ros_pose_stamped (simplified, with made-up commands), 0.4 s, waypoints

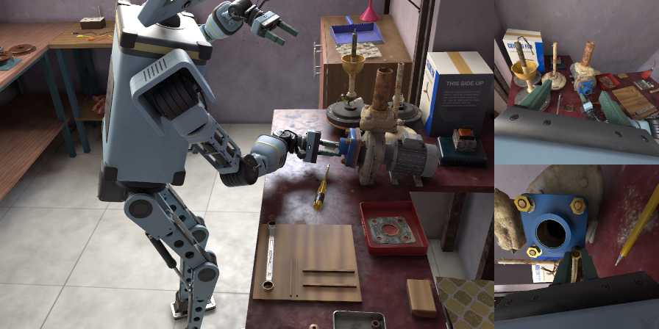R 596 -73 826, 91 -37 -16, -27 -27 -92, 18. L 491 167 1180, 64 -67 -39, -72 -69 0, 90. Base. Camera -50 -1456 1773, 18 82 -55, 97 -25 -6
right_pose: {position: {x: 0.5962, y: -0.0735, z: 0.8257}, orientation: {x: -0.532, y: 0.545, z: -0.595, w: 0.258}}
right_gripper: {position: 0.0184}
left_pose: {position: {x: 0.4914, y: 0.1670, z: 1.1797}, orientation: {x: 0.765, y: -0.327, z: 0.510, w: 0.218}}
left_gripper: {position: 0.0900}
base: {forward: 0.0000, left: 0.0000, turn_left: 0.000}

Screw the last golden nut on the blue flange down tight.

right_pose: {position: {x: 0.5949, y: -0.0765, z: 0.8257}, orientation: {x: -0.366, y: 0.664, z: -0.510, w: 0.405}}
right_gripper: {position: 0.0284}
left_pose: {position: {x: 0.4909, y: 0.1666, z: 1.1802}, orientation: {x: 0.765, y: -0.327, z: 0.509, w: 0.219}}
base: {forward: -0.0001, left: 0.0000, turn_left: 0.000}
